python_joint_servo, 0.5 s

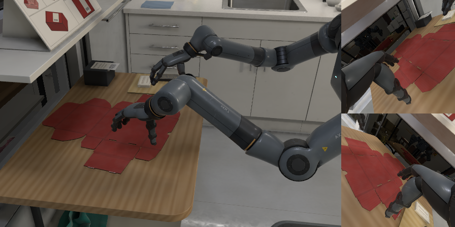R joints 30 41 -21 101 37 -63 18, 683 -222 898, 19 6 -98, 94 29 20, 96, tips 17 -13 122, 29 106 123, 6 107 125, -18 107 121. L joints 41 14 -9 82 29 -70 -4, 732 130 898, 15 -13 -98, -88 43 -19, 96, tips 17 13 122, 29 -106 123, 6 -107 125, -18 -107 121. Torso joints 586. Base. Camera 529 998 1487, 10 -85 -51, -99 -12 1
right.servo_j([0.526, 0.716, -0.371, 1.758, 0.652, -1.106, 0.306])
right.gripper.move(0.096)
right.move_thumb(0.017, -0.013, 0.122)
right.move_index(0.029, 0.106, 0.123)
right.move_middle(0.006, 0.107, 0.125)
right.move_ring(-0.018, 0.107, 0.121)
left.servo_j([0.719, 0.237, -0.152, 1.425, 0.510, -1.229, -0.067])
left.gripper.move(0.096)
left.move_thumb(0.017, 0.013, 0.122)
left.move_index(0.029, -0.106, 0.123)
left.move_middle(0.006, -0.107, 0.125)
left.move_ring(-0.018, -0.107, 0.121)
torso.move(0.586)
base.move(0.000, 0.000, 0.000)

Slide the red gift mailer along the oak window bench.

right.servo_j([0.524, 0.716, -0.371, 1.757, 0.653, -1.104, 0.305])
right.move_index(0.029, 0.106, 0.124)
left.servo_j([0.746, 0.185, -0.199, 1.395, 0.460, -1.189, -0.087])
